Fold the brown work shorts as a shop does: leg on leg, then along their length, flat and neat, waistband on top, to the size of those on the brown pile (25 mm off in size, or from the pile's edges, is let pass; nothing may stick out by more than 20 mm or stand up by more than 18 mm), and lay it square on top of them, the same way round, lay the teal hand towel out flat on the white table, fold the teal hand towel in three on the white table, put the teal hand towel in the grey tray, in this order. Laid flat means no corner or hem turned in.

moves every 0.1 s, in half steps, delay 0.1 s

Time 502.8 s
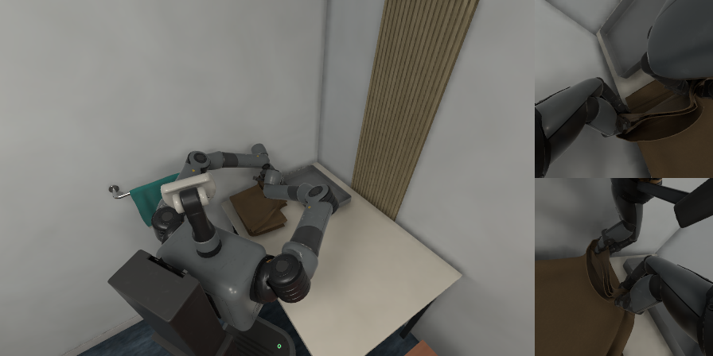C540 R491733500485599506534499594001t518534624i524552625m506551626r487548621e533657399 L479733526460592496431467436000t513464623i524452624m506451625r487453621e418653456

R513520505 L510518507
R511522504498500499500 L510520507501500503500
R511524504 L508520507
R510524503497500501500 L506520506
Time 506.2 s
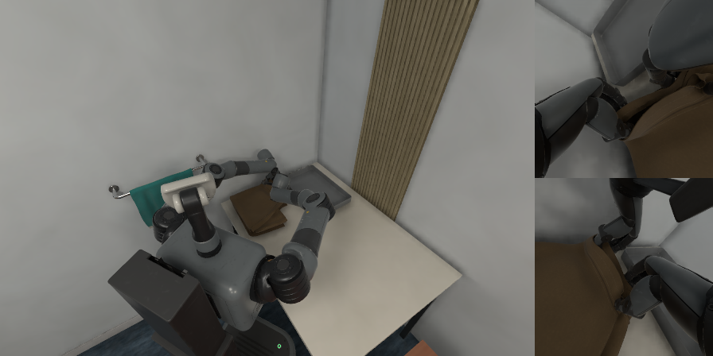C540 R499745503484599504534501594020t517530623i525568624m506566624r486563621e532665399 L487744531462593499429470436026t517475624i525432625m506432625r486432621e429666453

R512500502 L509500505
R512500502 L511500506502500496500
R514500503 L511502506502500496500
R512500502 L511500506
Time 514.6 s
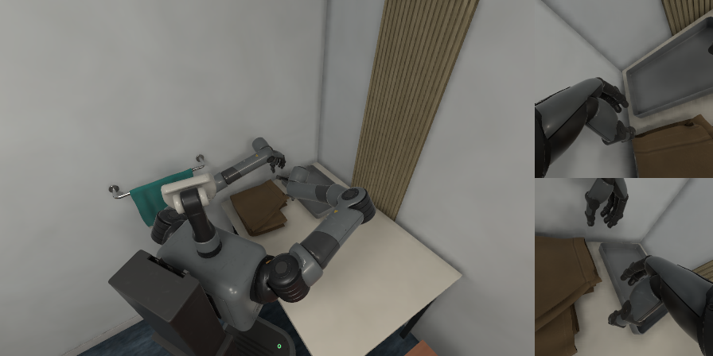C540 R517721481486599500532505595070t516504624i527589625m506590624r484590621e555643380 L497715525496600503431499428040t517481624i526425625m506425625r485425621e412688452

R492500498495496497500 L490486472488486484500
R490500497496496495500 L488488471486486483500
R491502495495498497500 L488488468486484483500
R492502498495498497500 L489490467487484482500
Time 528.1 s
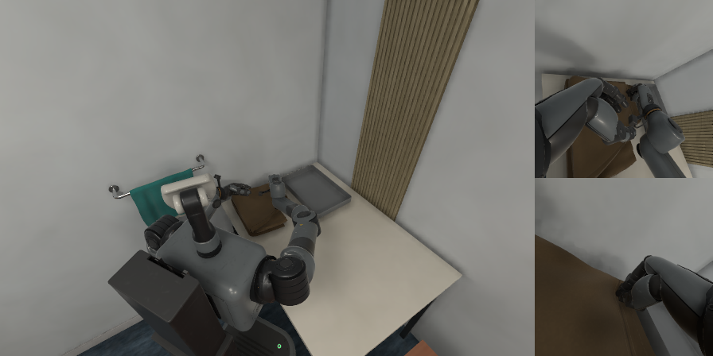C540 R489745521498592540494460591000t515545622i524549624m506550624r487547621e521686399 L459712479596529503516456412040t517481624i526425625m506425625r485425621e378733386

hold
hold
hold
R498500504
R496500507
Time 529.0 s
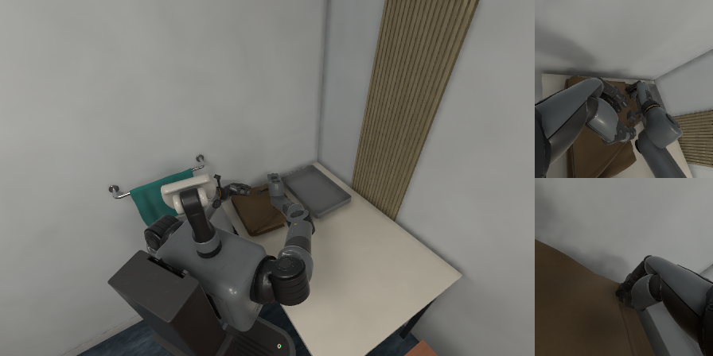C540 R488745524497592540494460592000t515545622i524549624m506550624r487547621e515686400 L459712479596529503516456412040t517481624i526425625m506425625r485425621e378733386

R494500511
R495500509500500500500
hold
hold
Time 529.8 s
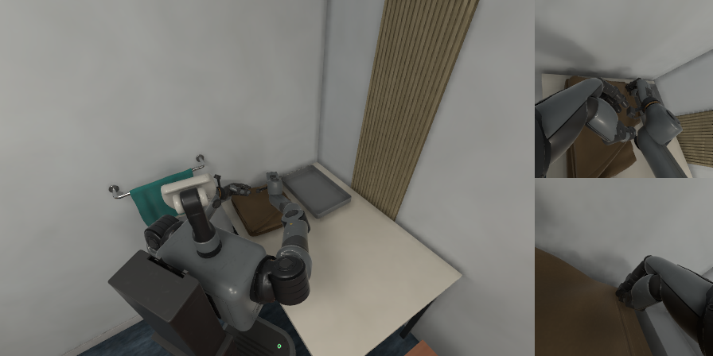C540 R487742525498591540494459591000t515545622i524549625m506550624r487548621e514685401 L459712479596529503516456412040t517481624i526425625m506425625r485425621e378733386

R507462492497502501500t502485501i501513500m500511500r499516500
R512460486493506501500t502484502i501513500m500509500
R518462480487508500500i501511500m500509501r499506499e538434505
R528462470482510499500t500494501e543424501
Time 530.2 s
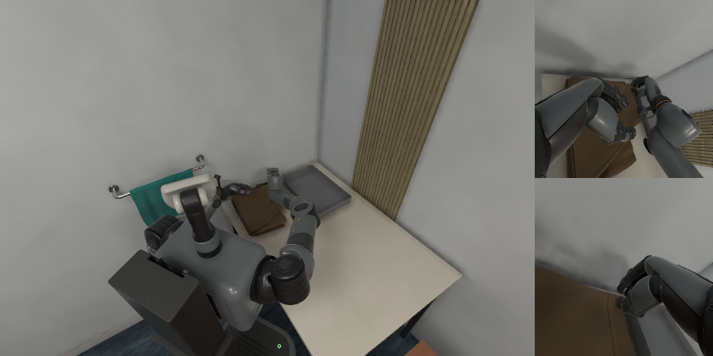C540 R489734522499593536497464593015t517530623i525563625m506561624r486564621e523675401 L459712479596529503516456412040t517481624i526425625m506425625r485425621e378733386

R536462463482510499500e547426494
R541464454482510499500r500501500
R546468450481512501500
R547472448479512500500
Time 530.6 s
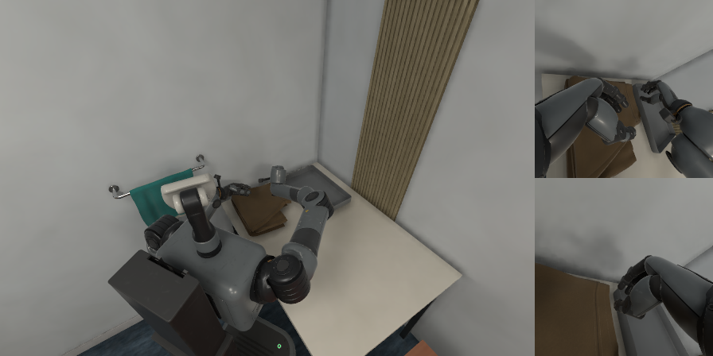C540 R497726513501597524505476597020t517528623i525565625m506565624r486565621e534661399 L459712479596529503516456412040t517481624i526425625m506425625r485425621e378733386

R544474449479512500500
R542478452481512501500e530450478
R543480455483512502500
R543482455483510502500
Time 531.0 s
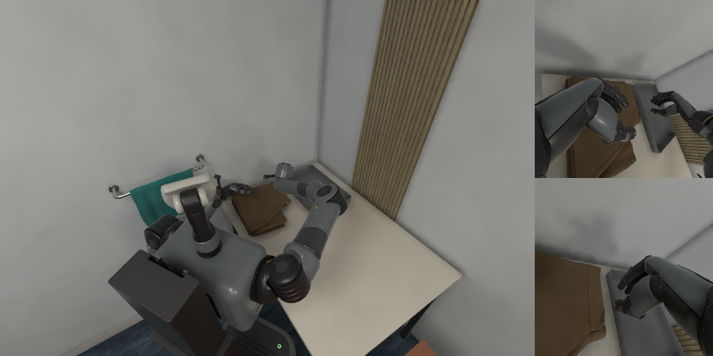C540 R507722502501599511514489598020t517528623i525565625m506565624r486565621e541650394 L459712479596529503516456412040t517481624i526425625m506425625r485425621e378733386

R542484457483510502500
R539484457485510503500
R537488461485510503500
R535492465486508501500e517476477
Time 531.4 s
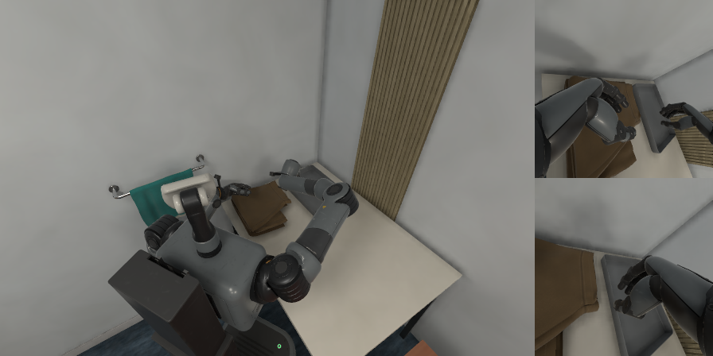C540 R515718492500600500521500598020t517528623i525565625m506565624r486565621e547645388 L459712479596529503516456412040t517481624i526425625m506425625r485425621e378733386

R532494467487508502500
R529494472490506501500
R522498476492504502500
R515500485496504500500
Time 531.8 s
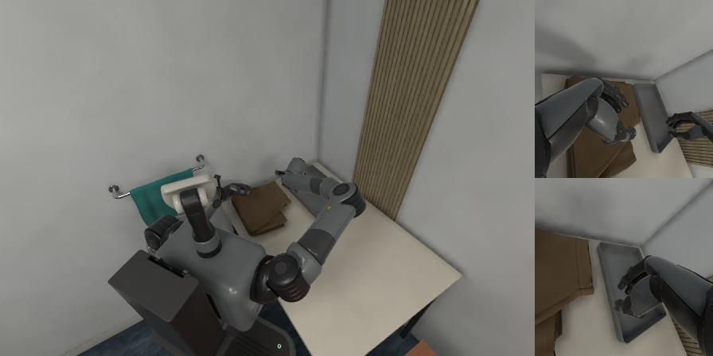C540 R521717485498600492526508596020t517528623i525565625m506565624r486565621e550642384 L459712479596529503516456412040t517481624i526425625m506425625r485425621e378733386

R505500496
hold
hold
L502500501501502503500t500502500i500498500m500498500r500497500
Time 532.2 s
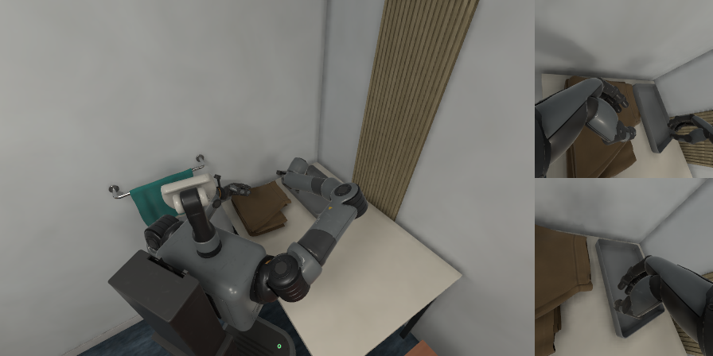C540 R522717485498600492527508596020t517528623i525565625m506565624r486565621e551642384 L459712479596529503516456412040t517481624i526425625m506425625r485425621e378733386

L502500501502504508500t500508500i501492500m500493500r499492500
L502498501502506513500t500513500i501487500m500487500r499487500
L502498501502508513500t500513500i501488500m500488500r499488500
L504500502502508513500t500508500
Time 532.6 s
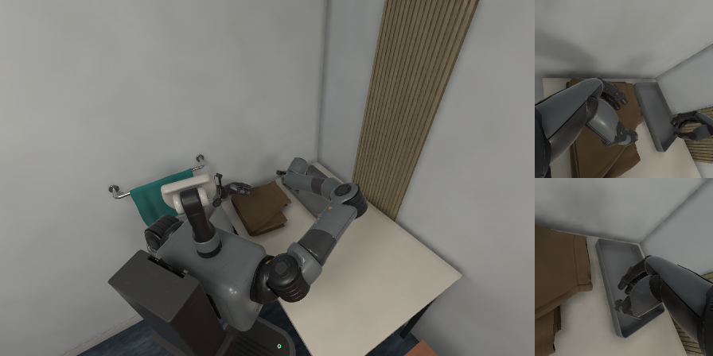C540 R522717485498600492527508596020t517528623i525565625m506565624r486565621e551642384 L459712479593537500516459410063t517493624i527413625m506413625r484413621e376732390

L503500504501508514500
L503500504503510515500
L503502504504510518500
L503502504504510518500e484484537
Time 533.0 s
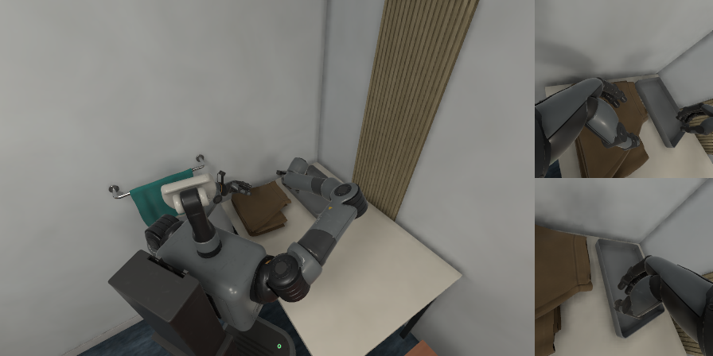C540 R522717485498600492527508596020t517528623i525565625m506565624r486565621e550642384 L459713480588547494514462408070t517496624i527411625m506410625r484410621e374730397

L503502504504510518500
L501504503503512520500
L501504503503512520500
L503504504503512520500
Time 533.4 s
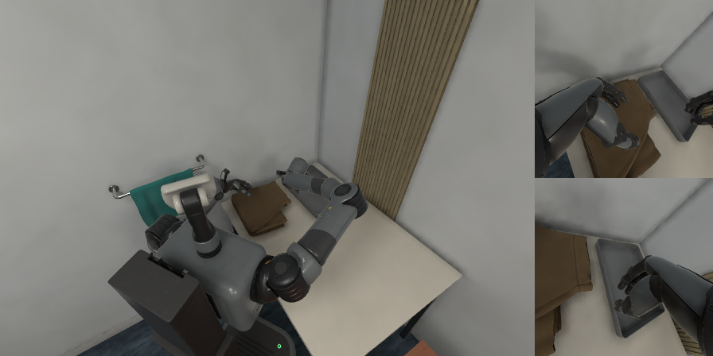C540 R522717485498600492526508596020t517528623i525565625m506565624r486565621e551642384 L460714480580560488512466407070t517496624i527411625m506410625r484410621e371726405

L502506505504512522500
L502508505504512522500
L502508505504514522500
L500508504504514522500
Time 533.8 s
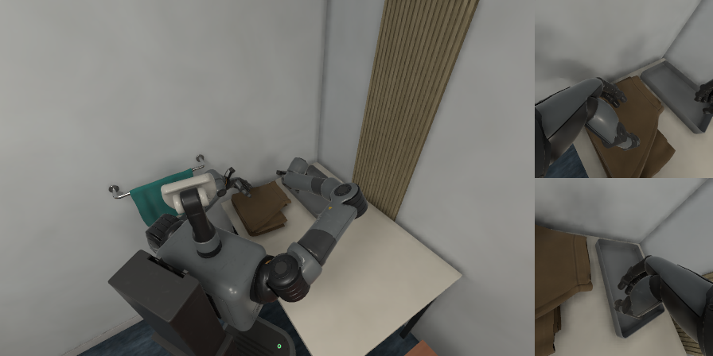C540 R522717485498600492527508596020t517528623i525565625m506565624r486565621e551642384 L460716481567572483508470405070t517496624i527411625m506410625r484410621e370722413

L500510504504512522500
L500512504504512522500
L500512504504514522500
L500512504504514522500
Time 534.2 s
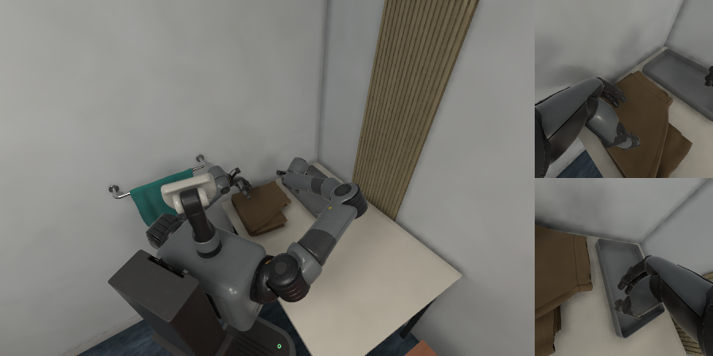C540 R522717485498600492527508596020t517528623i525565625m506565624r486565621e551642384 L459718482552583479503474404070t517496624i527411625m506410625r484410621e370717420

L500514504504514522500
L500514504504514522500
L501514507505512521500
L499514506505512521500
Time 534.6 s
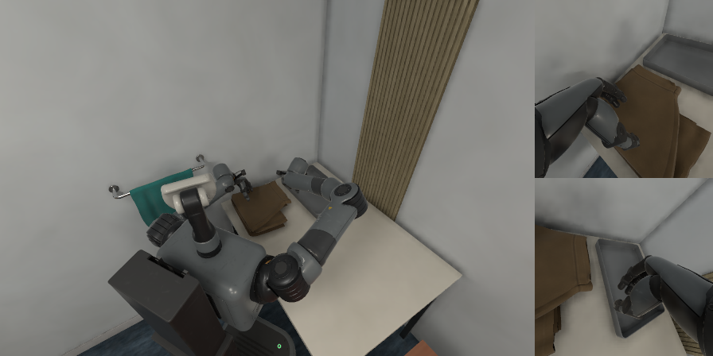C540 R522717485498600492527508596020t517528623i525565625m506565624r486565621e551642384 L459722484535591477497477403070t517496624i527411625m506410625r484410621e371713426

L497516505504512522500
L494518506505512521500
L491522509503512520500
L486528508503512520500
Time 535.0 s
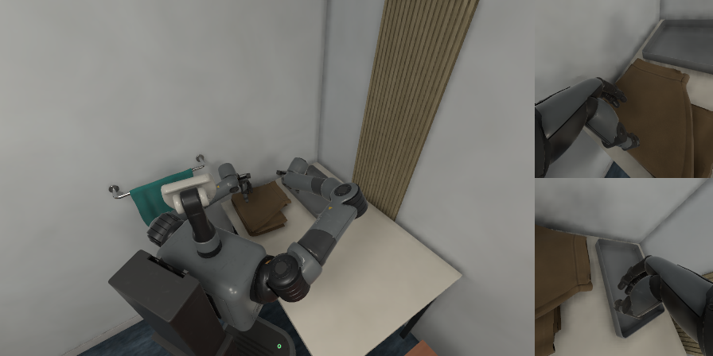C540 R522717485498600492527508596020t517528623i525565625m506565624r486565621e551642384 L457726485518596477492478403070t517496624i527411625m506410625r484410621e372709430

L484532509504512518500
L485532508504510518500
L487532507503510515500
L494532503502508513500
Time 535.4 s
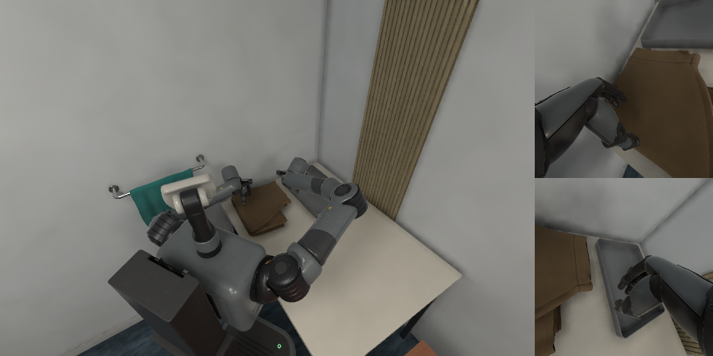C540 R522717485498600492527508596020t517528623i525565625m506565624r486565621e551642384 L453733487503598479487479403070t517496624i527411625m506410625r484410621e371708431

L497530501502504508500
L500526500
L499526497
L499522497
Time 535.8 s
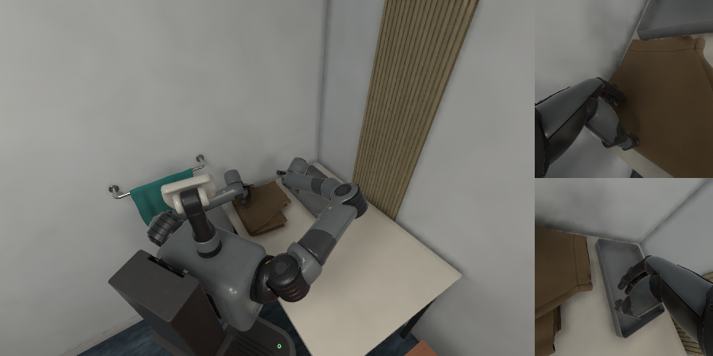C540 R522717485498600492527508596020t517528623i525565625m506565624r486565621e551642384 L453739487499598480486480403070t517496624i527411625m506410625r484410621e371708430

L500520500500500500500
hold
hold
hold
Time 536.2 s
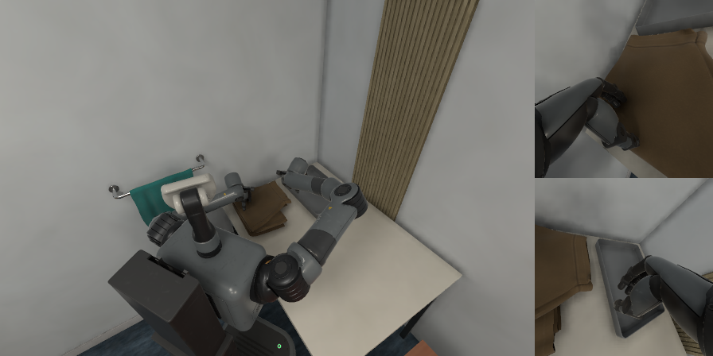C540 R522717485498600492527508596020t517528623i525565625m506565624r486565621e551642384 L453742487499598480486480403070t517496624i527411625m506410625r484410621e371709430

hold
Lm500499499
L500502500
hold
L500504500
L500506500
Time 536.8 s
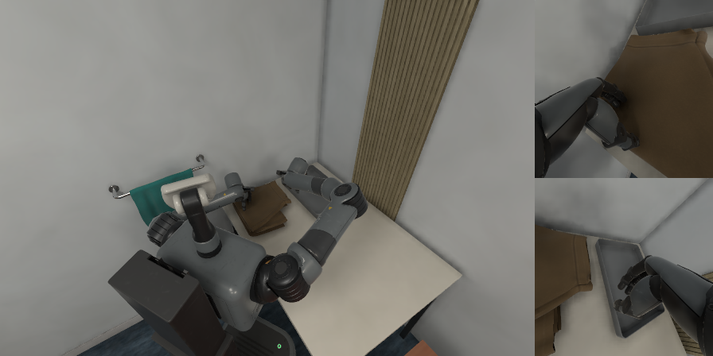C540 R522717485498600492527508596020t517528623i525565625m506565624r486565621e551642384 L453742487499598480486480403070t517496624i527411625m506410624r484410621e371709429

Lm500500501
L498504499
Li500499500
L496502500
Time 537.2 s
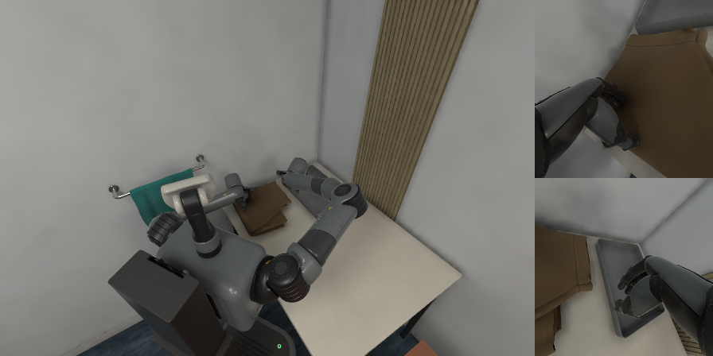C540 R522717485498600492527508596020t517528623i525565625m506565624r486565621e551642384 L452742487499598480486480403070t517496624i527411625m506410625r484410621e370709429

L494504499
L492504498
L491502500m500499500
L488504500
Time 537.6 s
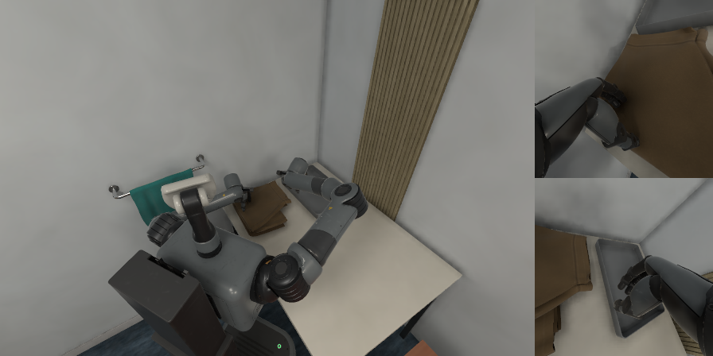C540 R522717485498600492527508596020t517528623i525565625m506565624r486565621e551642384 L451742487499598480485480403070t517496624i528410625m506410625r484410621e369709429

L488504500
L491502500r500500501e491492500
L491502500
L493504501
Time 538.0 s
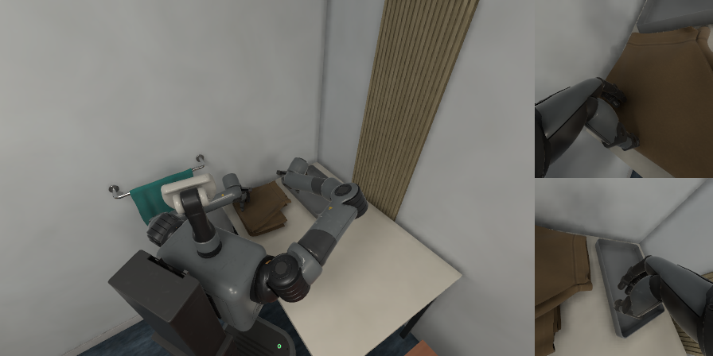C540 R522717485498600492527508596020t517528623i525565625m506565624r486565621e551642384 L450742487499598480485480403070t517496624i528410625m506410625r484410621e368708428

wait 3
L496502500r500500499
L494502499
L491504500
Lr500499500
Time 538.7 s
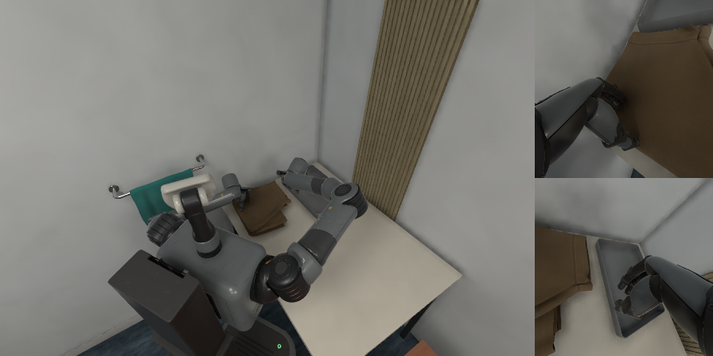C540 R522717485498600492527508596020t517528623i525565625m506565624r486565621e551642384 L449742487499598480485480403070t517496624i528410625m506409625r484410621e367708428

L491504500
L491504500m500501500
L491504500
L488504500i500501500
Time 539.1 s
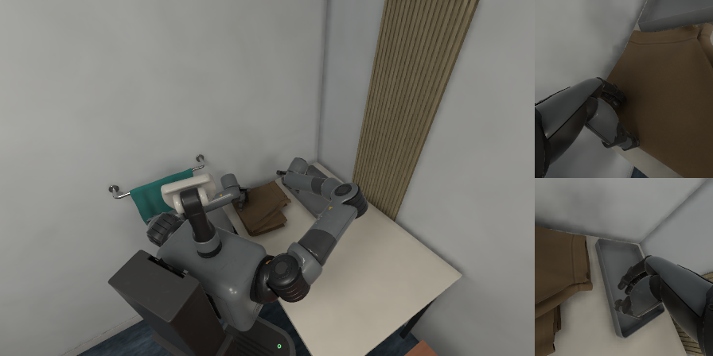C540 R522717485498600492527508596020t517528623i525565625m506565624r486565621e551642384 L448743487499598480485480403070t517496624i528410625m506410624r484410621e366708427

hold
L491504500
L491504500
Lm500500501
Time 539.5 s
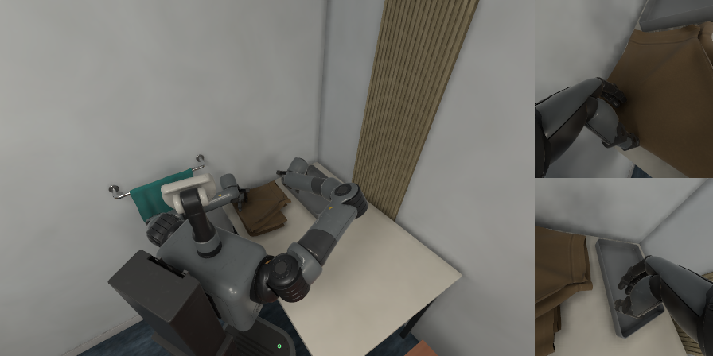C540 R522717485498600492527508596020t517528623i525565625m506565624r486565621e551642384 L447743487499598480485480403070t517496624i527410625m506410624r484410621e365708427

hold
L496504500r500499501
hold
L496504500
hold
L497504501
L502504501r500500499
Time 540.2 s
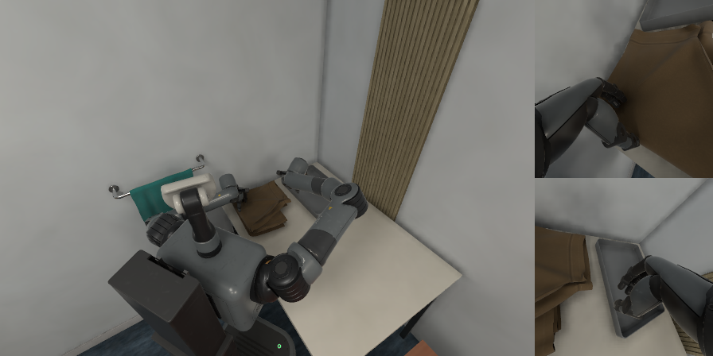C540 R522717485498600492527508596020t517528623i525565625m506565624r486565621e551642384 L447742487499598480485481403070t517496624i527410625m506410625r484410622e365707427

L504504500i500500501
L506504501m500500499
L509504500r500499500
L511502501i500499500m500499500
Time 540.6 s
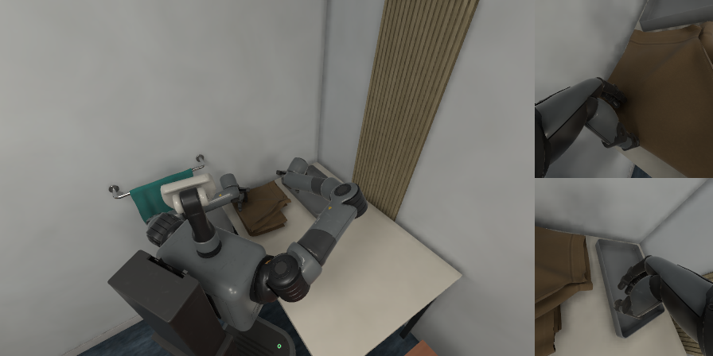C540 R522717485498600492526508596020t517528623i525565625m506565624r486565621e550642384 L448743487499598480486480403069t517496624i527411626m506411624r484410621e366708427

L511502501
L511502501i500498499
L509502500m500499500
L507504499
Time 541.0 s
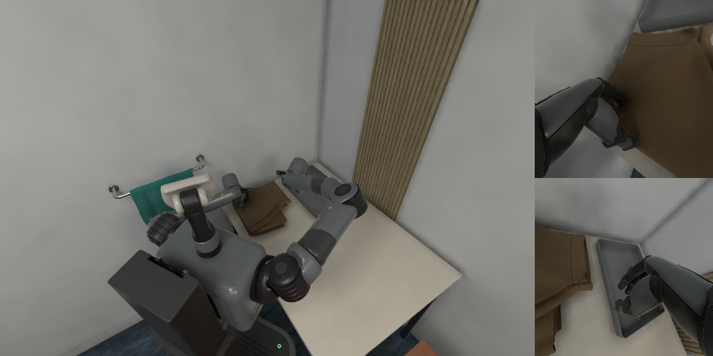C540 R522717485498600492526508596020t517528623i525565625m506565624r486565621e550642384 L450742487499598480486480403070t517496624i527411625m506410624r484410621e368708428

hold
hold
hold
L503488499t500495500i499505500m500505500r501506500
L503472499t500489500i499511500m500511500r501511500
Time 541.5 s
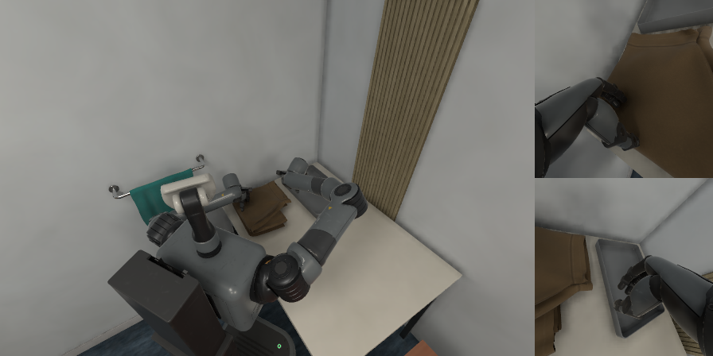C540 R522717485498600492526508596020t517528623i525565625m506565624r486565621e551642384 L450742487499598480486480403070t517496624i527410625m506410624r484410621e368708429

L503462499t500489500i499512500m500512500r501512500
L501460498t500490500i499506500m500506500r500505500
L502464496498498495500t500492500i500504500r500505500
L505470496497494489500t500501500m500502500r500502500
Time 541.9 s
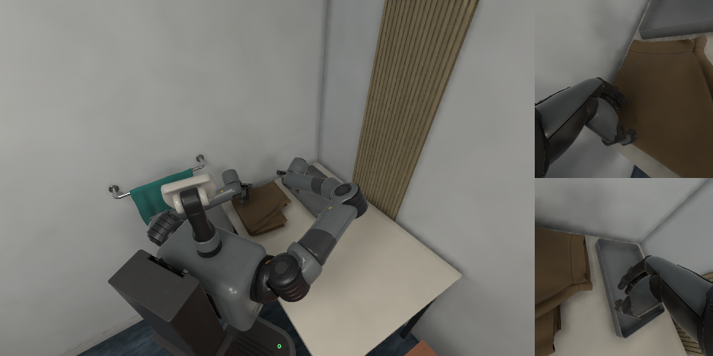C540 R522717485498600492527508596020t517528623i525565625m506565624r486565621e551642384 L451735487500598480486480403046t517484624i526422625m506422624r485421621e369707430

L510472490496490482500t500499500i500503500m500503500r500503500
L517472486495490479500t501489498i499507499m500504499
L524474481495488477500t500498500i500501500m500502500
L527476480495488475500t500493499i500504500m500503500
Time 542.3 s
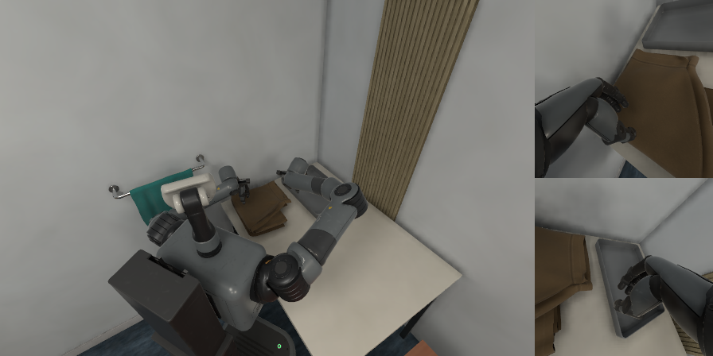C540 R522717485498600492527508596020t517528623i525565625m506565624r486565621e551642384 L454728484514596477490479403035t517477623i526427624m506425624r485424621e369709428

L528480479495488475500t500505501i500498501m500500501
L525484475494486474500i500498500
L520488477494486474500
L516490479495486472500
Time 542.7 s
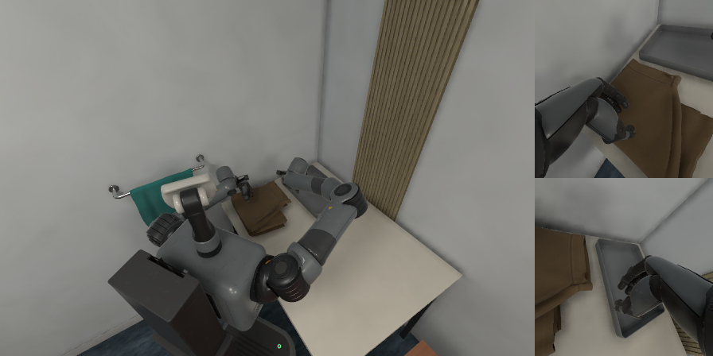C540 R522717485498600492527508596020t517528623i525565625m506565624r486565621e551642384 L460724479535590476495476403038t517480624i526426625m506425625r485424621e370715423

L513492480495486472500
L511492479495486472500
L511494481495486472500e493524458
L511494481493486471500
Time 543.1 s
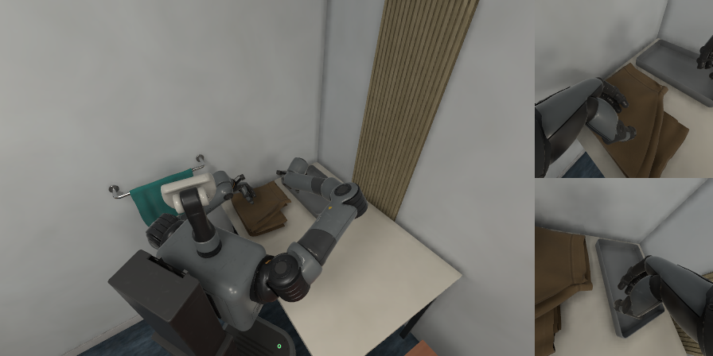C540 R522717485498600492526508596020t517528623i525565625m506565624r486565621e551642384 L464722475556580478500473404040t517481624i526425625m506425625r485424621e369721414

L511494481493486471500
L510496482495486472500
L509496484494486474500
L509496484494486474500
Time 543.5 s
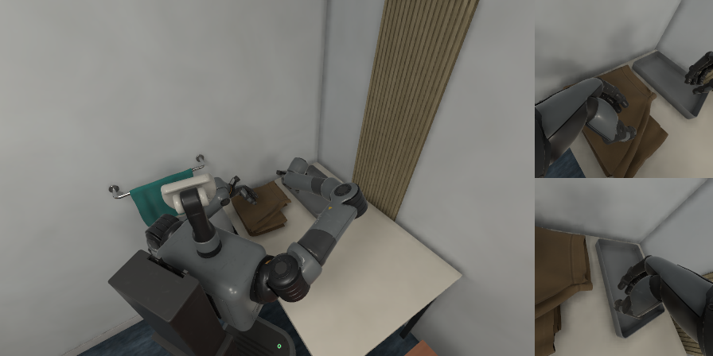C540 R522717485498600492526508596020t517528623i525565625m506565624r486565621e550642384 L466721471573565481504468405040t517481624i526425625m506425625r485424621e370726403

L508496486495486475500
L506498485495486475500
L505500487495488477500
L506500489495488477500
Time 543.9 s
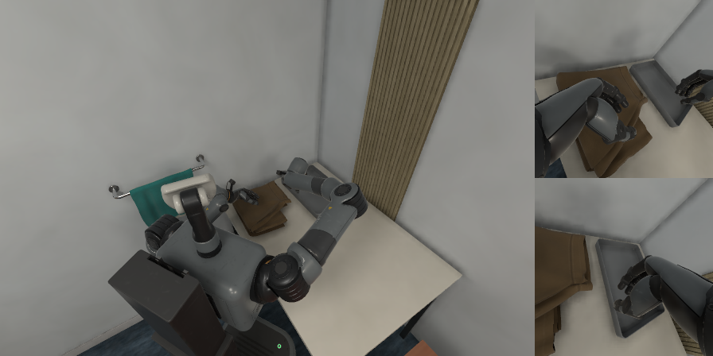C540 R522717485498600492527508596020t517528623i525565625m506565624r486565621e551642384 L468720468586549487507464407040t517481624i526425625m506425625r485424621e372730391

L505500491496488478500
L505500491497490480500
L505500491496492482500
L504502493496492482500
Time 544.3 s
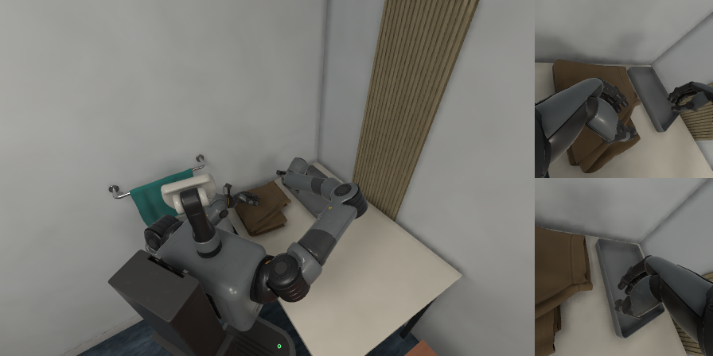C540 R522717485498600492527508596020t517528623i525565625m506565624r486565621e551642384 L470719467593535493509460409040t517481624i526425625m506425625r485424621e375732382

L502502496497492485500
L502502496497494489500
L499500497498496495500
L498500499499498497500
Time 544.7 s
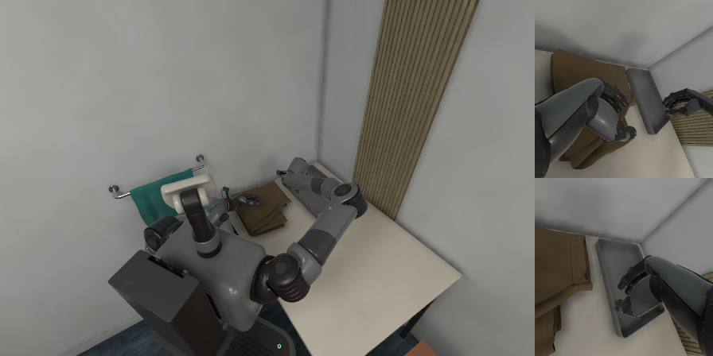C540 R522717485498600492527508596020t517528623i525565625m506565624r486565621e551642384 L470720466597526497509457410040t517481624i526425625m506425625r485424621e377733376

L500500500
hold
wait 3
L501500498
hold
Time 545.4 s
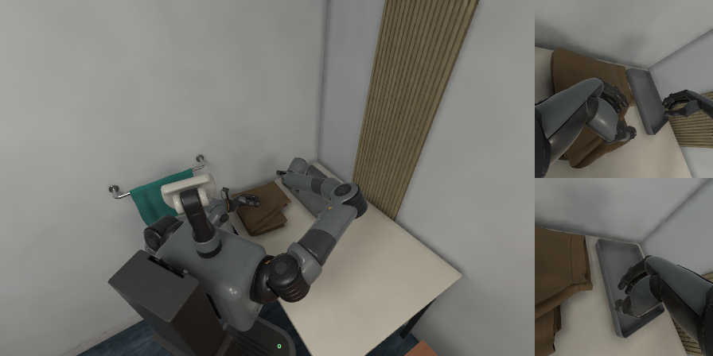C540 R522717485498600492527508596020t517528623i525565625m506565624r486565621e551642384 L470720466597525498509457410040t517481624i526425625m506425625r485424621e377733376

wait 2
R501500498
B500500501
R503500499 L498500499 B500500502
R503500499 L496500500 B500500503
R503500499 L495500502 B500500504
